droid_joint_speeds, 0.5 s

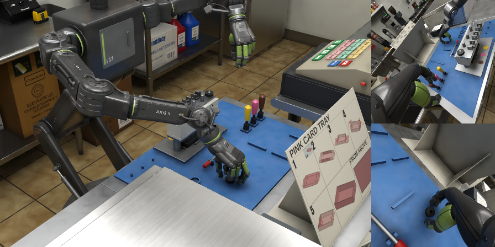R joints 87 24 -104 69 68 -45 44, 650 -100 30, -1 0 -100, 97 25 -1, 43, tips 15 18 125, 24 75 125, 6 76 125, -10 40 66, -21 39 60. L joints 94 75 -75 118 94 -69 10, 433 261 220, 0 -1 -100, -81 58 0, 37, tips 15 -21 124, 24 -72 126, 6 -73 126, -10 -40 66, -22 -39 60. Torso joints 383. Base. Camera 1179 -1021 908, -51 67 -55, 79 61 0

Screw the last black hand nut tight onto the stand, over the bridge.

[-0.01, 0.00, 0.00, -0.01, 0.00, 0.01, 0.00, 0.56, 0.000, 0.000, 0.000, 0.000, 0.000, 0.000, 0.000, 0.000, 0.000, 0.000, 0.000, 0.000, 0.000, 0.000, 0.000, 0.00, -0.01, 0.00, 0.00, 0.00, 0.00, 0.01, 0.61, 0.000, 0.000, 0.000, 0.000, 0.000, 0.000, 0.000, 0.000, 0.000, 0.000, 0.000, 0.000, 0.000, 0.000, 0.000, 0.000, 0.000, 0.000, 0.000]
